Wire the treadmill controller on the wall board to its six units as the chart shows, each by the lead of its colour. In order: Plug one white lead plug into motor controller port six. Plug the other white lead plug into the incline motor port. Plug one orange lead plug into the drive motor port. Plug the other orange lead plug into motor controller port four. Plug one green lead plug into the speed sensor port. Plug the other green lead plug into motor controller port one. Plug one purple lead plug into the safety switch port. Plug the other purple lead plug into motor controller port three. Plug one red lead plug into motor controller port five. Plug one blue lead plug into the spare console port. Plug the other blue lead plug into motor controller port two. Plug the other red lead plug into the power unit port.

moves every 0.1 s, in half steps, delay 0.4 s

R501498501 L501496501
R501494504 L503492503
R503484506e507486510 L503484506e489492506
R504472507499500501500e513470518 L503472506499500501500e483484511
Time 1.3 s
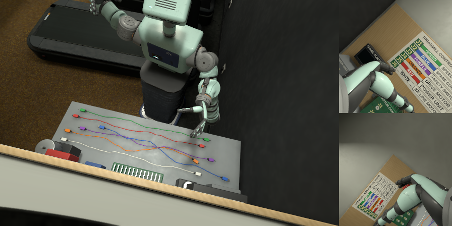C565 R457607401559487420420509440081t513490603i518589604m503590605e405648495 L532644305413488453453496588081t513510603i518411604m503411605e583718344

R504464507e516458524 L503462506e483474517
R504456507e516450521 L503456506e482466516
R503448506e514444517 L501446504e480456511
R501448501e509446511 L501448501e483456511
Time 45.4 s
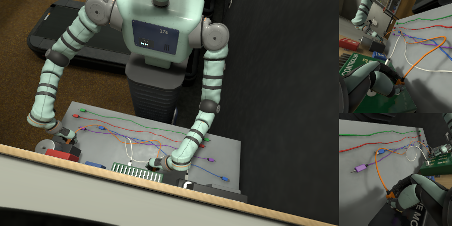C565 R399718303467591475594529483010t514529604i519551606m506551605e389667387 L506716272494596471598500479010t514471604i520448606m505448605e567678338

hold
R494498486
R499498493 L500500492
R503498500t501523490i498486495m502487494 L500496500t501477489i500516494m500512495
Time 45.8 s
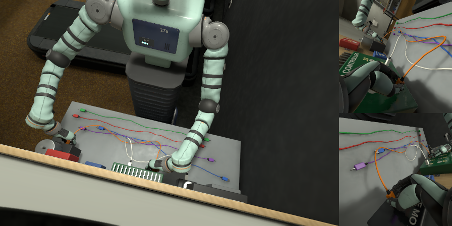C565 R399718302467591475594529484009t514529604i519552606m502551605e391666385 L506716271493596471598501478010t514470604i518447606m504448605e566677337

R503498500t501508498i500495499m501496499 L500496500t501492498i500505499m500504499
Rt501500500i500501500m500501500 Lt501500500i500499500m500499500e496504504
Rt500500499i500502500m499502500 Lt500501500i499498500m500498500
Rt500499499i499503500m499503500 Li499498500m500498500
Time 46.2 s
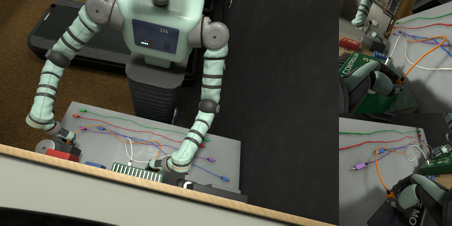C565 R399718302467591475594529484010t514529604i519551605m502551605e390666385 L506716271493595471598500479010t514470604i517448606m504448605e566677337

Rt500499499i500503500m499503500 Lt499501500i499498500m500498500
Rt499495500i500505500m500506500 Lt499506500i499495500m500495500
Rt498494501m500508501 Lt498508500i501496500m501495500
Rm502509501 Li502498499m501497500
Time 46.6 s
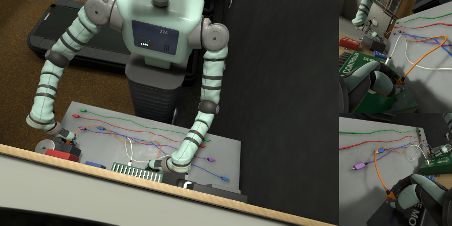C565 R399718302467591475594530484014t515526604i520553606m502552605e390667386 L505716271494596471598500479014t515472605i518446606m504446605e566678338

Rt498498501m503507501 Lt498503500m501500500
Rm504503500 Lm501501500
Rm502498500 Li501500500
Rm501496500
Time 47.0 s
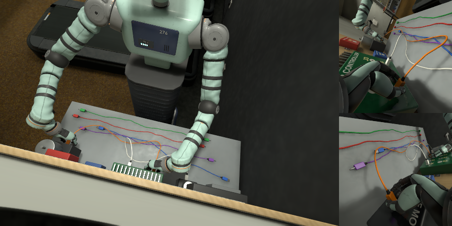C565 R399718302467591475594529484023t514522604i520558606m502557605e390667386 L505716270494595471598500479024t514478605i518442606m504441605e567678338

hold
R503492503 L503494503
R510474510 L504476510
R516456521497504500500 L506456523499496499500
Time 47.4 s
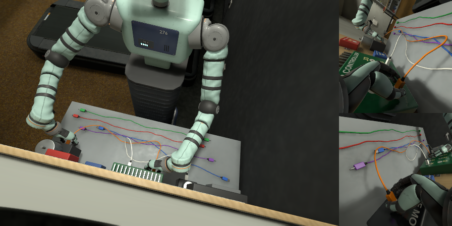C565 R399718302467591475594530484026t513520605i520558606m505561605e390667387 L505716271494595471598500479025t513480605i520442605m505442605e567678338

R519452547492514500500e475498551 L510450547494486500500
R522454569487524499500e472502579 L516454566490476501500
R517464576487530499500e475500585 L523464576490470501500
R512474571487532499500e483500582 L530474575492466500500e531538568
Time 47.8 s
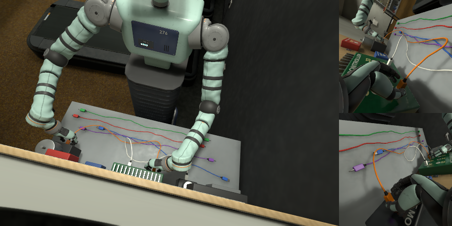C565 R400716303467591475594530484025t513520605i520558606m505558605e389666387 L506714271493595471598500479025t513480605i520442605m505442605e568678339

R507484561487534499500 L538484563493464499500
R504492552489536497500 L550490552494464500500
R503496545492536497500 L560498542497464500500
R502496544493536499500 L567504538499464499500
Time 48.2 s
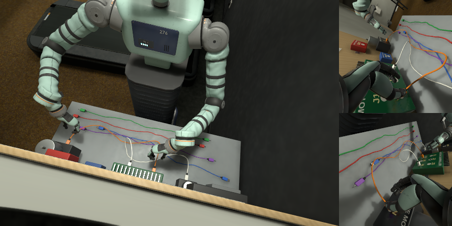C565 R404706317462588473589527463025t513521605i520558606m505558605e383665403 L510704286500593463600500499025t513480605i520442605m505442605e577685349

R499496544492536497500e516518552 L569504538497464497500e520518571
R497498542492536497500e521524549 L571504539497464497500e513516572
R499500541493536499500e526524545 L571504536500464497500e514510571
R497500540493536499500e528524542 L571506534500464497500e513506569
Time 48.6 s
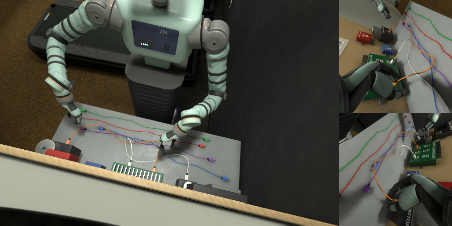C565 R404705329456587477575522438025t513521605i520558606m505558605e382666419 L522702297511592461596500527025t513480605i520442605m505442605e584691364

R497504537494536497500 L571508531499462499500
R497510534493536496500 L569510527499462499500
R496512533493536496500 L571514519499464496500
R494516531494536494500 L569522515500464497500
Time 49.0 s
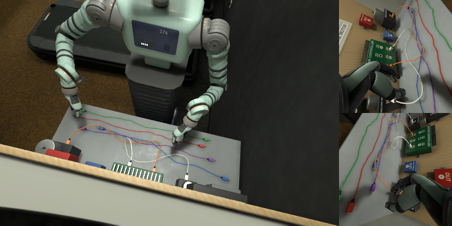C565 R404705337453587484558516420025t513521605i520558606m505558605e386671430 L536703304521591464587500549025t513480605i520442605m505442605e589694380

R496520527494534494500 L567526518500462500500
R494526525496534493500 L565528522500462503500
R494532523494536492500 L561532527503464506500
R494538520493536490500 L558540527504464507500
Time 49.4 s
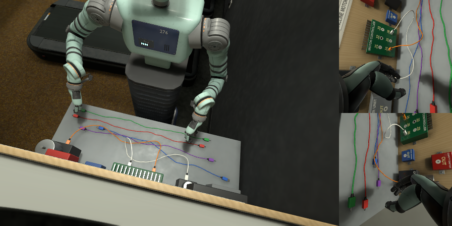C565 R402708346453588493530509405025t513521605i520558606m505558605e394677439 L553707310532590471568500574025t513480605i520442605m505442605e591695394

R493544516493534487500 L554550517503466508500
R492550511494532486500 L548558505504468510500
R493546507497526489500 L538552498503472508500
R496536504497520492500 L527538496503480506500
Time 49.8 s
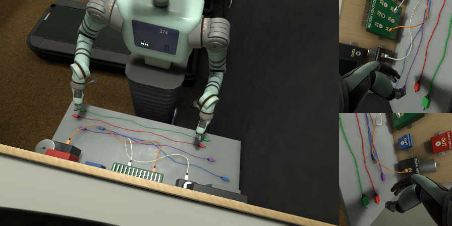C565 R401715352458591501504503400025t513521605i520558606m505558605e405683445 L567714316535592482544501590025t513480605i520442605m505442605e590694407

R496518501499510496500 L514520497503490503500
R499504499
R500498500500500500500
hold
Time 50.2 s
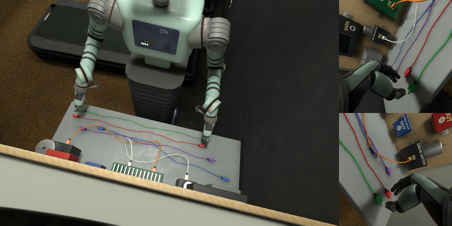C565 R400725355467594506483500401025t513521605i520558606m505558605e415687448 L577725317531595491524501597025t513480605i520442605m505442605e587693413

hold
hold
R500498497
L499498499
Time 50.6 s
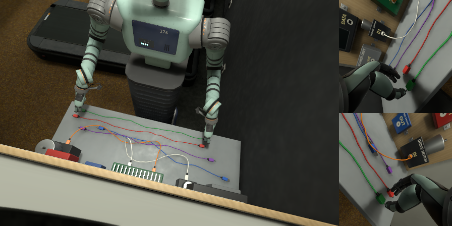C565 R400727355470595507479500402025t513521605i520558606m505558605e417688448 L578728317530595494520500598025t513480605i520442605m505442605e586694413

R499498499
hold
hold
hold
R500514500 L500514500
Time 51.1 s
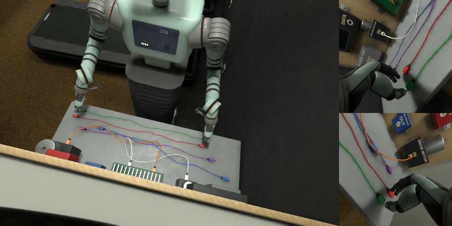C565 R400727355469595507479500402025t513521605i520558606m505558605e417688448 L578728317530595494520500598025t513480605i520442605m505442605e586694413

R500532500500498500500 L499532499500502500500
R501534499 L499534499
R500528497 L499528499
R500524497 L500524500
R500520500t500504500i500496500m500497500 L500520500t500497500i500503500m500503500
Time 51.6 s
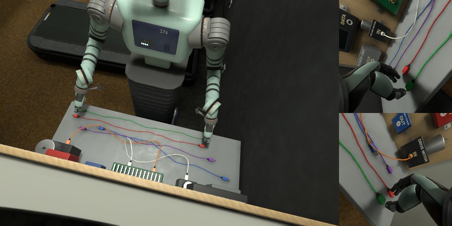C565 R399729355469595507479500402025t513521605i520558606m505558605e417688448 L578729317530595494520500598025t513480605i520442605m505442605e586694413

R500510500t500506500i500494500m500495500 L501510499t500494500i500505500m500505500
Ri500494500m500495500 L501502499i500505500m500505500
R501502501t500506500i500493500m500494500 Lt500495500i500506500m500505500
Rt500506500i500493500m500494500 L501502501t500495500i500506500m500505500
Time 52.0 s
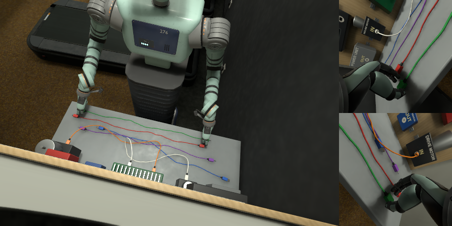C565 R399736355469595506480500402025t513521605i520558606m505558605e418689448 L578736317530595494521500598025t513480605i520442605m505442605e586694413

Rt500502499i500492499m500499499 Lt500495500i500507500m500505500
Rt500503499i500494499m500498499 Lt500500499i500507500m500500499
Rt501510497i500493498m500495498 Lt500497499i500504499m500502499
Rt502518494i499491496m499492497 Lt501489497i499506498m500505498
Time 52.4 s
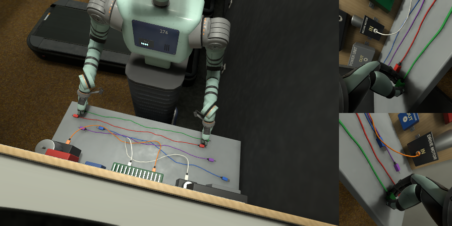C565 R399737354469595506480499402015t513526605i520554606m505553606e418689448 L578738316530595493521500598016t513474605i520445606m505447605e586694413

Rt502523492i498488496m499490496 Lt502482494i498509496m500509497
Rt502522492i498489496 Lt502478492i498511495m499510495
Rt502521492 Lt502480492
R501500501m500490495 L501500501
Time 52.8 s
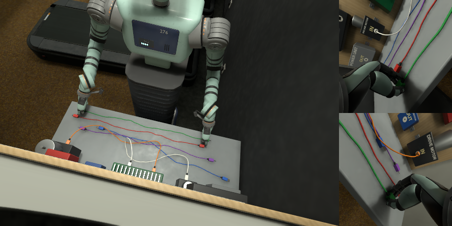C565 R399737354469595506479499402013t513526605i520551607m506552606e418689448 L578737316530595493521501598014t513475605i520448607m505448605e586694413

R503492500i498488495 L499492501m500510496
R506484500 L496482501500502500500
R507478499t502515495i499491497m499493497 L493476501t501486496i499508498m500507498
R507478499 L493478501m499507497
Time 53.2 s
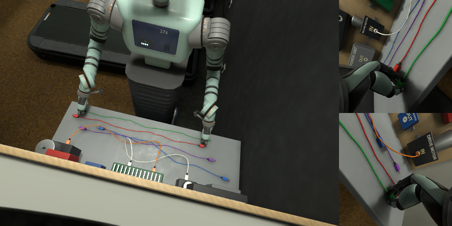C565 R399737354469595506480499402011t512528605i520551606m505551606e418689448 L578738317530595493521501598010t513472604i520449605m505449605e586694413

R504484499 L497488500
L499494499t501485495
hold
hold
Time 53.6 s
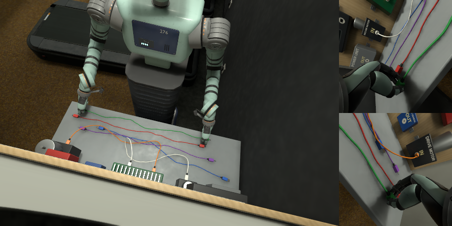C565 R400735355470595506480500402010t512528605i520551606m506551605e418689448 L577735317530595493522500598010t513472604i520449605m506449605e586694414

R508476497500490500500 L492474500500510500500
R518450493500478500500 L482450502500520500500
R524438487499470501500t503516494m499492497 L470438499499528499500t502484495
R530434479499466504500t503518493i497490496m499491496 L462432493497534497500t502482494i498509497m500508497
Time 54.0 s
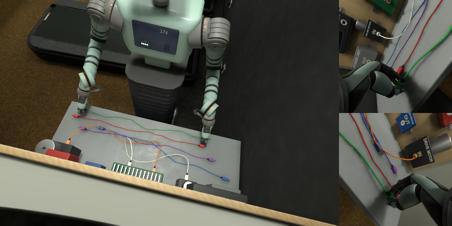C565 R401733354469595506480500402011t512528605i521551606m506551605e419689448 L576733317530595493522500598011t513473605i520449606m505449605e585694414

R532438470499464504500t503520492i497489496m499490496 L455434483497536497500t502480493i498510497m500509496
R535446464499464504500t503521492 L449442475496536496500t502479492i498510496
R537452457499464507500 L445446468496536493500t502480492m499510495
R537454455499464507500 L442450465496536493500
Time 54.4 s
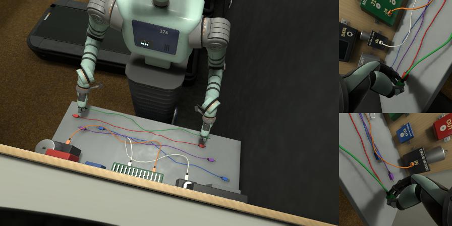C565 R404724353468595501494499400011t513528605i521551606m506551605e413686448 L572724317529595488535501594011t513473605i520449606m505449605e590693412

R537456455497464506500 L442450465496536496500
R537458455497464506500 L442450468494536497500
R538464453497464506500 L440450475496538496500
R537470452499464504500 L441452480496538496500
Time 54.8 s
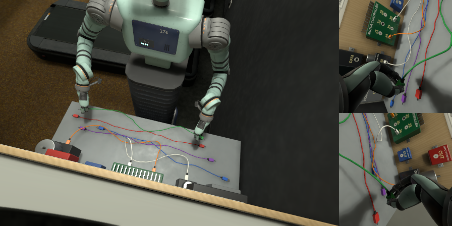C565 R412712345464593491522499402010t513528605i520551606m505551605e403684440 L561711312529593477559502581010t513472605i520449606m506449605e595692401

R537476449499464501500 L442458482497536497500
R537484446499464501500 L441466480501536499500e487488428
R536496443501464499500 L439474473503536500500e481486428
R536506443504464499500 L438482469504536501500e480482427
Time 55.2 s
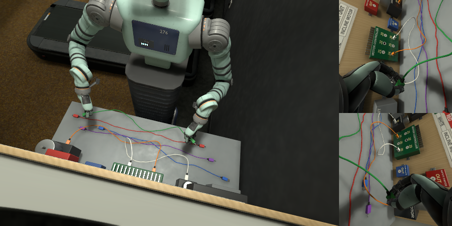C565 R420703334464591479548499412010t513528605i520551606m505551605e396681427 L547700305525591466580501561010t513472604i520449605m505449605e596692384

R536520440506464497500 L438492466507536501500e476482431
R536532438507464493500 L439500465508536503500e470482437
R535538436508464491500 L439506465510536504500e464482442
R535542436507464493500 L439510465510534504500e459482445
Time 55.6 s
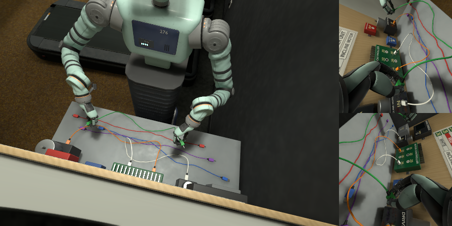C565 R428701321469590470570500429010t513528605i520551606m505551605e392678412 L533693300516590460593499536010t513472604i520449605m505449605e593689367

R529544433506466494500 L445516459508534503500e454480446
R519544435507468496500 L455522452507534501500e452478449
R508538443503474497500 L469526452504528501500
R500528455499480499500 L481524459501522501500
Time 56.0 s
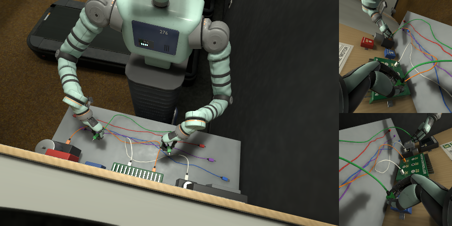C565 R436708307481593468587501451010t513528605i520551606m505551605e394676395 L519693292504593463600499509010t513472604i520449605m505449605e587684352

R498514479500490500500 L493512479
R500502497 L500502497499502501500
Rt502518494i499490497m500492497 Lt502483494i499509497m500508497
Rt501515495i499491497m500493497 Lt502485495i499507498m500507497
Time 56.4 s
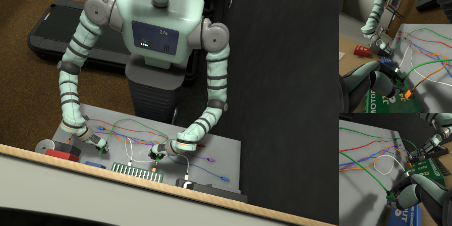C565 R441718292492595469597500474010t513528605i520551606m505551605e402674379 L508699281495595469599499484010t513472604i520449605m505449605e577679341

hold
hold
R499498490497496500500t502516495 L499498490t501485495
R496496482 L498498482
